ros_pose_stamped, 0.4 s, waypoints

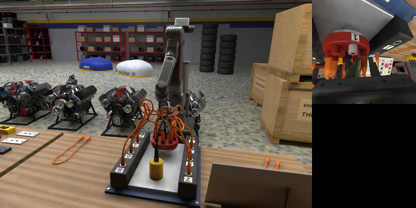R 470 38 144, 65 39 -65, -51 86 0, 25. Base. Camera 1448 170 577, -93 -21 -29, -22 98 1
pose: {position: {x: 0.4703, y: 0.0379, z: 0.1438}, orientation: {x: -0.241, y: 0.877, z: 0.111, w: 0.401}}
gripper: {position: 0.0252}
base: {forward: 0.0000, left: 0.0000, turn_left: 0.000}

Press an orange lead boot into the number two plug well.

pose: {position: {x: 0.4321, y: 0.0051, z: 0.1696}, orientation: {x: -0.240, y: 0.889, z: 0.104, w: 0.376}}
